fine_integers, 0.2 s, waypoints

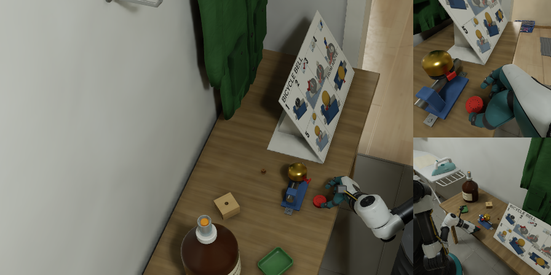R 169 -435 49, 50 -42 -76, -64 -76 1, 35, tips 15 12 124, 15 80 126, 6 43 74, -10 40 66, -21 39 59. Base. Camera 774 441 1727, -17 -59 -79, -92 39 -9
16868,-43479,4864,25716,-9360,9514,3461,1499,1231,12444,1544,8040,12563,611,4344,7407,-970,3991,6569,-2144,3941,5917,0,0,0

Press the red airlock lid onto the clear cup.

18004,-44342,1657,25718,-9371,9513,2926,1502,1849,12427,1542,7418,12563,611,4344,7507,-971,4093,6585,-2121,3938,5905,36,-41,0
